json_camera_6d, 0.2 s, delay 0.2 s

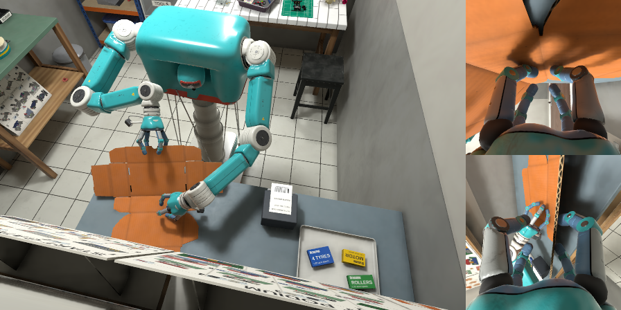R -291 -15 980, 2 100 8, 71 -7 70, 55, tips 0 -34 123, 35 0 123, 0 35 123, -34 0 123. L -254 203 994, -71 35 62, 46 89 3, 31, tips 0 23 124, 19 0 122, 0 -22 123, -22 0 123. Base. Camera 1747, -2 -54 -84
{"right": {"position": [-0.291, -0.015, 0.980], "rotation": [-0.707, -0.041, 0.706, 0.707, -0.073, 0.703], "gripper": 0.055, "thumb": [0.000, -0.034, 0.123], "index": [0.035, 0.000, 0.123], "middle": [0.000, 0.035, 0.123], "ring": [-0.034, 0.000, 0.123]}, "left": {"position": [-0.254, 0.203, 0.994], "rotation": [0.540, -0.299, 0.787, 0.456, 0.890, 0.025], "gripper": 0.031, "thumb": [0.000, 0.023, 0.124], "index": [0.019, 0.000, 0.122], "middle": [0.000, -0.022, 0.123], "ring": [-0.022, 0.000, 0.123]}, "base": [0.000, 0.000, 0.000]}

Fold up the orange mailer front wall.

{"right": {"position": [-0.291, 0.027, 0.906], "rotation": [-0.707, -0.078, 0.703, 0.707, -0.109, 0.699], "gripper": 0.054, "thumb": [0.000, -0.034, 0.123], "index": [0.035, 0.000, 0.123], "middle": [0.000, 0.034, 0.123], "ring": [-0.035, 0.000, 0.123]}, "left": {"position": [-0.253, 0.205, 0.999], "rotation": [0.540, -0.302, 0.786, 0.460, 0.888, 0.025], "gripper": 0.033, "thumb": [0.000, 0.025, 0.124], "index": [0.027, 0.000, 0.125], "middle": [0.000, -0.022, 0.123], "ring": [-0.022, 0.000, 0.123]}, "base": [0.000, 0.000, 0.000]}
